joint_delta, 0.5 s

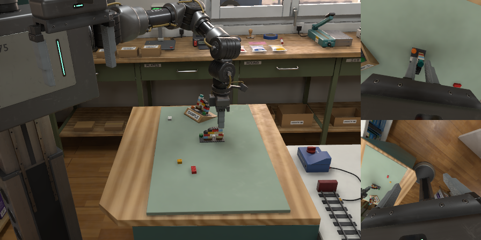R joints 154 0 -128 94 -45 61 -172, 455 -40 1362, 0 0 -100, 0 -100 0, 110. L joints 88 93 -110 113 -69 -9 -27, 287 578 946, 1 0 -100, 70 -71 0, 22. Torso joints 843. Base. Camera 970 -315 1545, -63 63 -46, 72 70 -3

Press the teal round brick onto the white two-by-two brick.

R500502501503500498501500 L524512544525435523520538 B500500500
